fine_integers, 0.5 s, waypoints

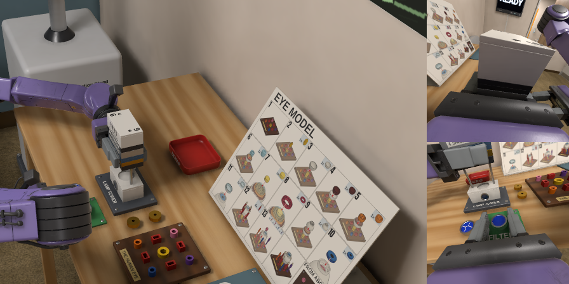R 439 -57 30, 95 2 -31, 3 -100 0, 41. L 555 -43 122, 3 -100 -7, -100 -3 0, 54. Camera 229 -1090 998, 36 71 -60, 91 -41 6
43864,-5672,2960,-25323,-330,-18344,4106,55528,-4299,12168,12813,-12455,11938,5404

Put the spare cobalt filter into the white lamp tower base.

44520,-4960,5489,-25331,-325,-18333,2853,55447,-4286,12371,12801,-12476,11929,4406
